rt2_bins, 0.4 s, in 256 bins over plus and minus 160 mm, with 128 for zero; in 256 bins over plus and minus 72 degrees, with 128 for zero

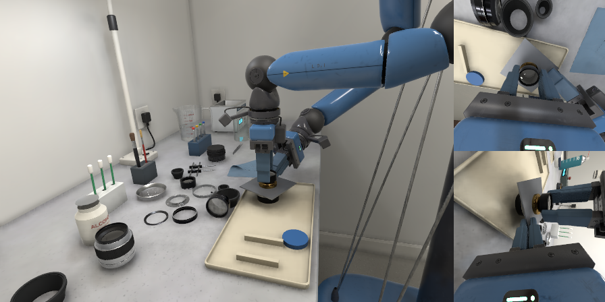R 402 -80 42, 69 57 -44, 34 28 90, 7. L 427 -30 72, 0 0 -100, -37 -93 0, 41. Base. Camera 544 517 330, -5 -94 -33, -99 8 -7

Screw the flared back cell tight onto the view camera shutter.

0 128 128 128 128 128 128 255 128 128 128 128 128 128 104 128 128 128
